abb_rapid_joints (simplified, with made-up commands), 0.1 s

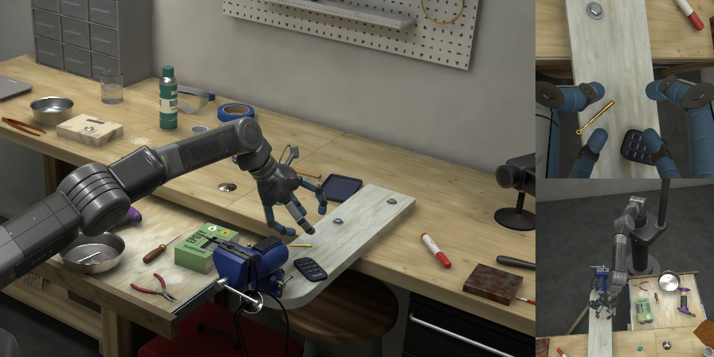R joints -22 64 34 35 123 -60 -41, 740 350 161, 60 -1 -80, -1 -100 0, 61, tips 0 -38 147, 39 0 147, 0 39 147, -39 0 147. Camera 308 -1210 1049, 19 88 -44, 98 -20 4
MoveAbsJ [-21.6,63.7,33.6,34.5,123.0,-59.9,-41.2], v10, fine, tool0;
g_MoveTo 60.8;
Set_thumb [0.0,-38.1,146.7];
Set_index [39.0,0.1,147.0];
Set_middle [-0.2,38.7,146.9];
Set_ring [-38.5,0.3,147.0];

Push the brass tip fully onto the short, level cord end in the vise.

MoveAbsJ [-21.6,63.7,33.6,34.6,123.0,-59.8,-41.2], v10, fine, tool0;
g_MoveTo 108.2;
Set_thumb [0.0,-68.1,150.7];
Set_index [82.0,0.1,148.0];
Set_middle [-0.2,68.7,149.9];
Set_ring [-88.5,0.3,145.0];
